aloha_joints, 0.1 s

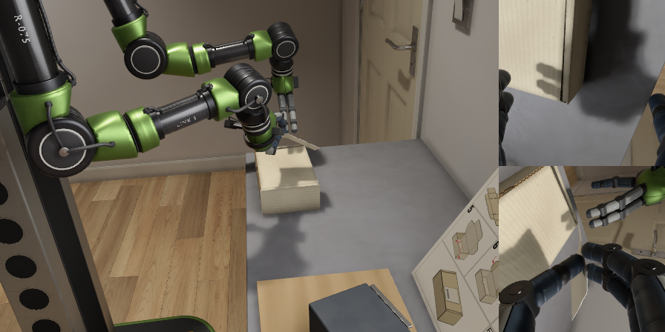R joints -22 -7 104 14 -82 -42, 465 53 965, 38 79 -48, 22 43 87, 0, tips 0 -6 144, 12 8 146, -12 8 146. L joints 5 8 87 -21 -92 -98, 514 251 896, -1 -33 -95, 2 95 -33, 126, tips 0 75 145, 12 -74 146, -12 -74 147. Torso joints 763. Base. Camera 351 -941 1423, 4 88 -47, 99 -9 -9
[0.083, 0.139, 1.517, -0.364, -1.613, -1.702, 1.00, 0.000, 0.075, 0.145, 0.012, -0.074, 0.146, -0.012, -0.074, 0.147, -0.387, -0.117, 1.819, 0.252, -1.433, -0.730, 0.00, 0.000, -0.006, 0.144, 0.012, 0.008, 0.146, -0.012, 0.008, 0.146, 0.763, 0.000, 0.000, 0.000]

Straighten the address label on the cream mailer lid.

[0.083, 0.143, 1.512, -0.359, -1.612, -1.702, 1.00, 0.000, 0.075, 0.145, 0.012, -0.075, 0.146, -0.012, -0.074, 0.146, -0.405, -0.110, 1.748, 0.272, -1.366, -0.815, 0.00, 0.000, -0.001, 0.142, 0.012, 0.004, 0.144, -0.012, 0.003, 0.144, 0.763, 0.000, 0.000, 0.000]
